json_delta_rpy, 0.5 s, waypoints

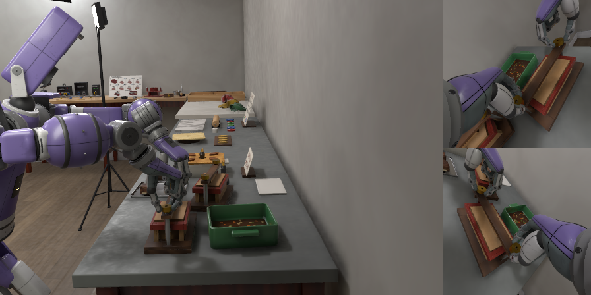R 531 -256 123, -1 0 -100, 84 54 -1, 20, tips 14 29 124, 23 64 125, 6 64 125, -10 43 56. L 531 -49 122, -1 1 -100, -88 47 1, 19, tips 17 -30 124, 24 -63 125, 6 -65 125, -10 -43 55. Base. Camera 678 -1327 490, 0 98 -20, 100 0 -3

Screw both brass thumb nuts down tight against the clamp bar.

{"right": {"position": {"x": 0.7, "y": 0.5, "z": 1.0}, "rotation": {"roll": 0.3, "pitch": -0.4, "yaw": -54.6}, "grip": 0.06, "thumb": {"thumb_x": 2.2, "thumb_y": 11.4, "thumb_z": -2.9}, "index": {"index_x": -0.9, "index_y": -5.4, "index_z": -1.6}, "middle": {"middle_x": -0.3, "middle_y": -6.2, "middle_z": -2.2}, "ring": {"ring_x": 0.0, "ring_y": 1.0, "ring_z": 0.0}}, "left": {"position": {"x": 1.6, "y": -0.4, "z": 1.4}, "rotation": {"roll": -0.5, "pitch": -0.3, "yaw": -54.2}, "grip": 0.04, "thumb": {"thumb_x": -1.6, "thumb_y": -10.4, "thumb_z": -3.0}, "index": {"index_x": -0.9, "index_y": 4.9, "index_z": -0.9}, "middle": {"middle_x": -1.0, "middle_y": 5.9, "middle_z": -1.9}, "ring": {"ring_x": -0.3, "ring_y": 0.8, "ring_z": 0.6}}}
